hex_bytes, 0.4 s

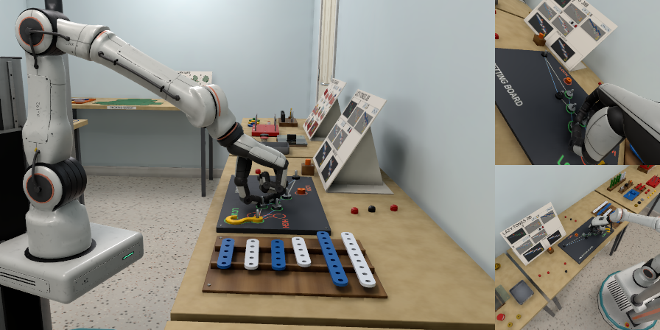R 44 359 1068, 5 100 1, 95 -6 31, 0, tips 25 52 155, 27 79 158, 9 62 97, -14 57 87, -30 57 78. Base. Camera 372, 0 24 97, 100 -1 0

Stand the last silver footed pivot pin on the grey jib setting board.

800800800800800800EFB7FE7A37F67E788E7F48018008288028038287F97F3819800800800
